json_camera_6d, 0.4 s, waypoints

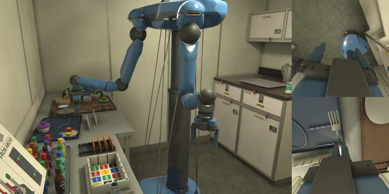R -484 100 1596, 1 96 27, -24 -26 94, 11. L 273 214 1050, 1 96 26, -88 -12 46, 94. Base. Camera 1445, -1 -96 -26
{"right": {"position": [-0.484, 0.100, 1.596], "rotation": [-0.971, 0.075, -0.229, -0.240, -0.257, 0.936], "gripper": 0.011}, "left": {"position": [0.273, 0.214, 1.050], "rotation": [-0.473, 0.237, -0.848, -0.881, -0.117, 0.458], "gripper": 0.094}, "base": [0.000, 0.000, 0.000]}

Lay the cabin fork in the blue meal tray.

{"right": {"position": [-0.499, 0.125, 1.525], "rotation": [-0.976, 0.066, -0.209, -0.220, -0.258, 0.941], "gripper": 0.009}, "left": {"position": [0.273, 0.213, 1.050], "rotation": [-0.473, 0.234, -0.849, -0.881, -0.113, 0.459], "gripper": 0.094}, "base": [0.000, 0.000, 0.000]}
